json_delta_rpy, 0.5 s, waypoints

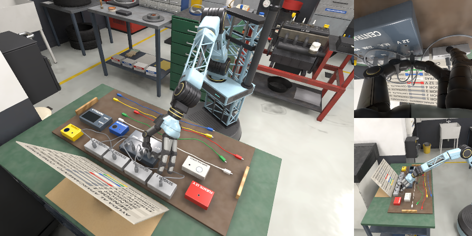R 885 464 69, 70 14 -70, -15 99 5, 5, tips 0 -16 157, 30 99 175, 0 12 160, -30 95 176. Base. Camera 1082 889 704, -44 -58 -68, -83 56 5

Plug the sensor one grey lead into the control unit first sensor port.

{"arm": {"position": {"x": 0.7, "y": 1.3, "z": -9.8}, "rotation": {"roll": 0.0, "pitch": 0.3, "yaw": 0.0}, "grip": 0.00, "thumb": {"thumb_x": 0.0, "thumb_y": 8.0, "thumb_z": -4.1}, "index": {"index_x": 0.0, "index_y": -0.1, "index_z": 0.1}, "middle": {"middle_x": 0.0, "middle_y": -13.0, "middle_z": -7.0}, "ring": {"ring_x": 0.0, "ring_y": -0.1, "ring_z": 0.0}}, "base": {"forward": -0.2, "left": 0.0, "turn_left": 0.0}}
